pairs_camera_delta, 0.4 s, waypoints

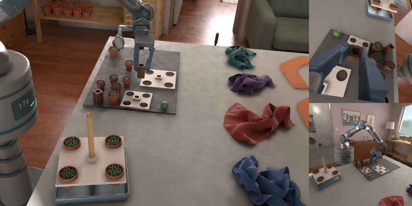R -69 -146 1433, -8 97 -23, -100 -8 1, 28. Base. Camera 1679, 5 -82 -57

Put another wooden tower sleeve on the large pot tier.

position x=-21 y=+23 z=-146 rotation rx=-0.1 ry=-2.1 rz=-1.1 grip=-11
